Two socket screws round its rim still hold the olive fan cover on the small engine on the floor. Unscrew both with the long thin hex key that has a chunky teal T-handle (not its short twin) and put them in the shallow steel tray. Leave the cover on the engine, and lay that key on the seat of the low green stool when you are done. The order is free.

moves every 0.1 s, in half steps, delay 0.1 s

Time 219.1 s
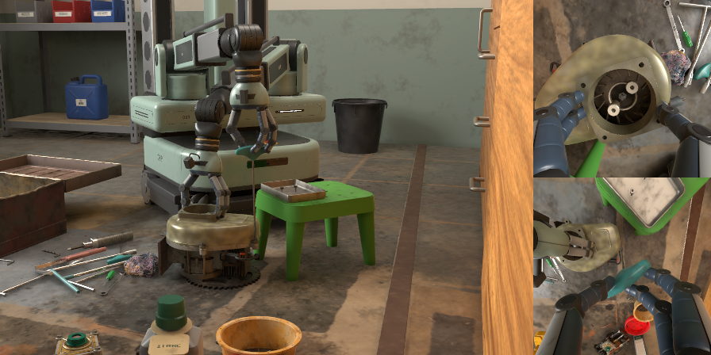C512 R490565620503600497596496472023t500482646i512536649m488509647e479506645 L459608640492598483416502554088t500553645i512446646m488449645e471543673

hold
hold
R502502499500468500500
R503502501500464500500 L495522498500524500500
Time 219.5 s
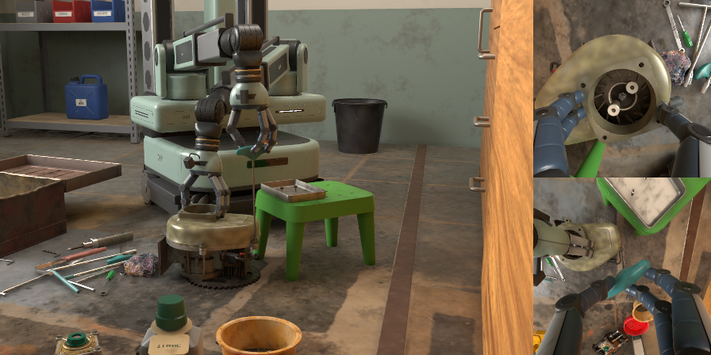C512 R490565620503600497596496473023t500482646i512536649m488509647e479506645 L459608640492598483416502554088t500553645i512446646m488449645e471543673

R504502500500462500500 L495522498500522500500
R504502500501462502500 L495522498498520501500
R504502500501464502500 L496522500498518501500
R504502500501464502500 L497522499498516501500
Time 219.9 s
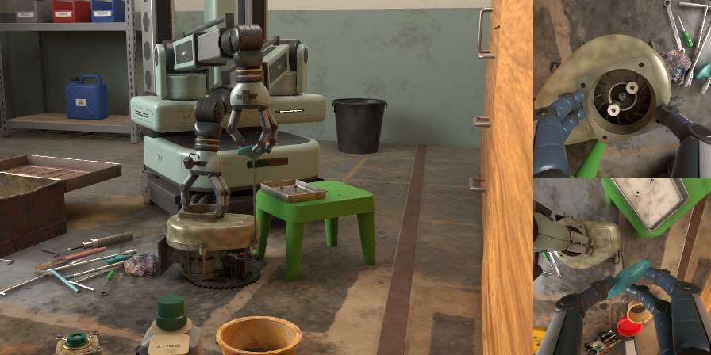C512 R490565620504600498598496482023t500482646i512535649m488510647e479506645 L459608640492598483416502553088t500553645i512446646m488449645e471543673

R502502499
R500502500500476500500
hold
hold
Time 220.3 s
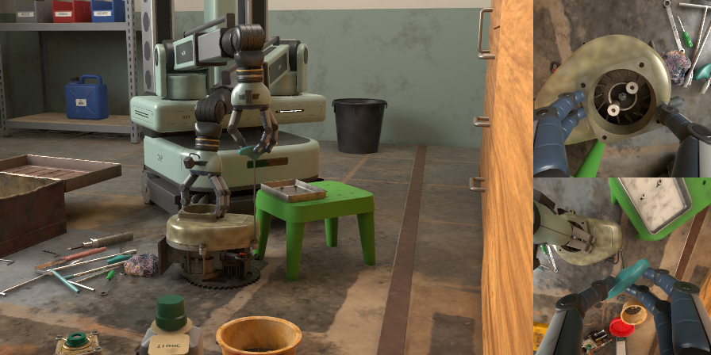C512 R491565620504600498599496491022t500483646i512534649m488510647e480506645 L459608640492598483416502554088t500553645i512446646m488449645e471543673

Rt500529485i500452479
Ri500449476
hold
Ri500466481m500484494
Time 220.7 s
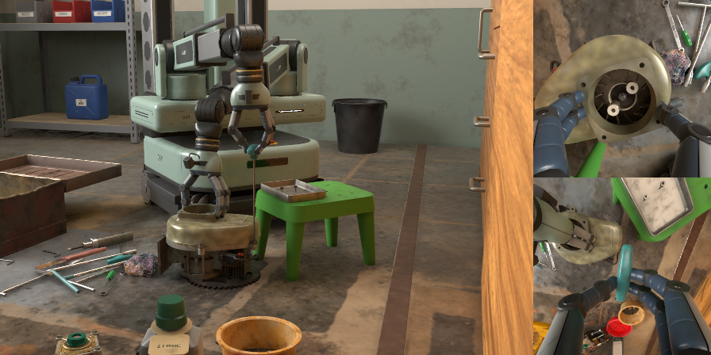C512 R491565620504600498600496494010t500487645i512513643m488515649e480506645 L459608639492598483417503556088t500553645i512446646m488449645e471543673

Ri500471484m500478491 L496522500
hold
hold
L496522500500504500500
L496522500500502500500
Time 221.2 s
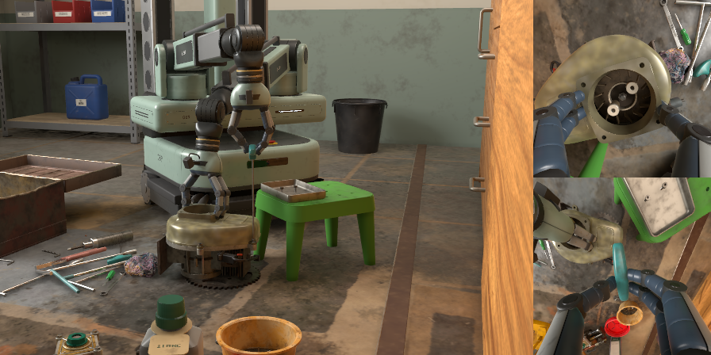C512 R491565620504600498600496496009t500486645i512512644m488514649e480506645 L459608639491598483418503557088t500553645i512446646m488449645e471543673

L496522500500498500500
Ri500473484m500480491 L496522500500496500500
hold
hold
